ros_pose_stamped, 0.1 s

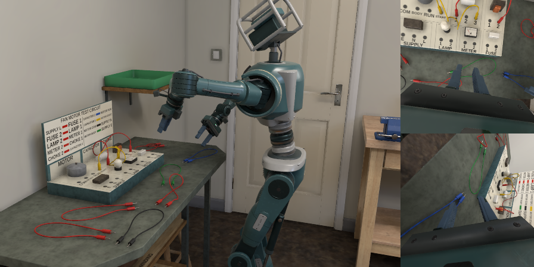R 384 -129 104, 34 71 -62, 33 53 78, 50. L 458 175 232, 43 -6 -90, -13 -99 0, 25. Base. Camera -245 1780 701, 30 -91 -27, -95 -32 1
right_pose: {position: {x: 0.3845, y: -0.1287, z: 0.1043}, orientation: {x: 0.231, y: 0.870, z: 0.428, w: 0.082}}
right_gripper: {position: 0.0504}
left_pose: {position: {x: 0.4576, y: 0.1747, z: 0.2319}, orientation: {x: 0.973, y: -0.063, z: 0.223, w: 0.014}}
left_gripper: {position: 0.0255}
base: {forward: 0.0000, left: 0.0000, turn_left: 0.000}

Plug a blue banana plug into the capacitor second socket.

right_pose: {position: {x: 0.3902, y: -0.1252, z: 0.1051}, orientation: {x: 0.101, y: 0.891, z: 0.419, w: 0.143}}
left_pose: {position: {x: 0.4577, y: 0.1748, z: 0.2319}, orientation: {x: 0.973, y: -0.063, z: 0.223, w: 0.014}}
base: {forward: 0.0001, left: 0.0001, turn_left: 0.000}
